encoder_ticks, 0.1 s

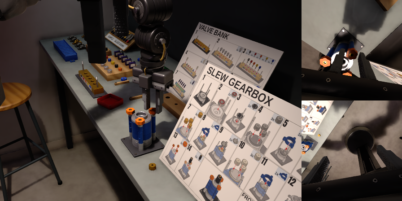R joints 141 6 -96 110 -68 47 -145, 367 -19 444, 0 0 -100, -25 -97 0, 110. L joints 103 53 -120 113 -69 0 17, 458 379 120, 0 0 -100, 76 -65 0, 31. Torso joints 784. Camera 385 -447 567, 7 89 -46, 100 -9 -1
3652,2119,951,3305,1277,2582,403,110,3217,2650,683,3328,1265,2046,2245,31,784

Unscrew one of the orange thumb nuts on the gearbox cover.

3653,2119,951,3305,1277,2582,403,110,3224,2650,674,3335,1270,2041,1922,31,784
